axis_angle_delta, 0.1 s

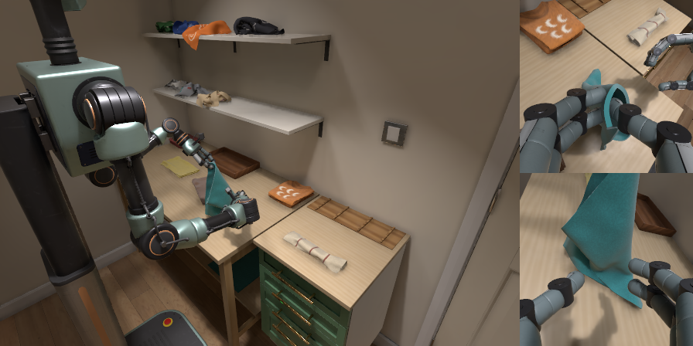R 457 -90 155, 33 84 -42, 90 -15 41, 43, tips 0 -30 145, 12 29 146, -12 29 147. L 481 75 254, 39 -59 -70, -76 -64 11, 0, tips 0 7 143, 12 -8 145, -12 -7 145. Base. Camera -109 -893 816, 59 65 -48, 73 -68 -3

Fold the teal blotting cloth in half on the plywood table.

right position: 0.1 0.1 0.8; rotation: 0.65 0.76 0.00 6.4; gripper: 4.6; thumb: 0.0 -0.2 0.0; index: 0.0 0.0 0.0; middle: 0.0 0.2 0.0
left position: -0.4 0.1 2.8; rotation: -0.58 0.35 0.74 2.7; thumb: 0.0 -2.0 -1.2; index: 0.0 1.7 -0.8; middle: 0.0 1.7 -0.8
